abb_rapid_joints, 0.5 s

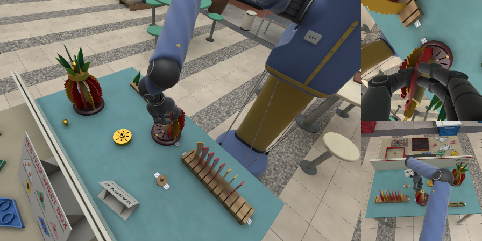R joints 108 25 -138 75 -75 43 168, 805 -326 196, -42 1 -91, 71 -63 -33, 0, tips 0 -20 177, 15 0 170, -15 0 170. Torso joints 795. Base. Camera 1217 12 813, -55 -36 -76, -67 74 13
MoveAbsJ [107.5,25.4,-137.9,74.6,-75.0,42.8,167.6], vmax, fine, tool0;
g_MoveTo 0.0;
Set_thumb [0.0,-20.1,177.3];
Set_index [15.2,0.5,170.3];
Set_middle [-15.2,0.4,169.7];
Set_torso [795.0];
Set_base [0.0,0.0,0.0];

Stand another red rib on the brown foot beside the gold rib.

MoveAbsJ [107.4,25.4,-138.1,74.6,-74.7,42.2,167.2], vmax, fine, tool0;
Set_thumb [0.0,-9.3,173.5];
Set_index [15.2,-6.9,166.0];
Set_middle [-15.2,-7.1,165.3];
